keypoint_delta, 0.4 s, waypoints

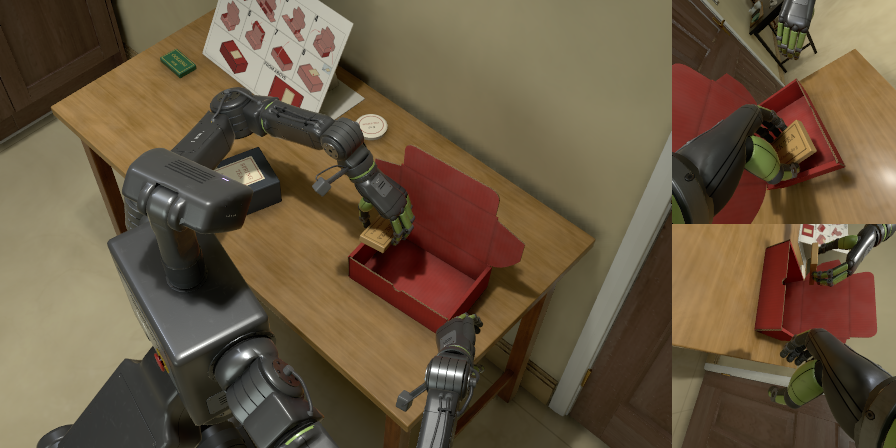R 236 1389 745, 58 79 19, -31 -1 95, 50, tips 15 14 124, 21 79 125, 4 79 125, -12 80 122, -27 82 109. L 75 1355 1006, -1 100 0, -84 -1 54, 53, tips 15 -14 124, 21 -81 125, 4 -82 126, -13 -77 121, -27 -77 109. Base. Camera 1497, -1 80 60, 100 1 0

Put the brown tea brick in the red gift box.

R500500500499500504502500495t500500500i500499500m500499500r500500499l500500500 L540564487517501497485501502t501478496i499514498m499508498r500502500l500500500 B500500500
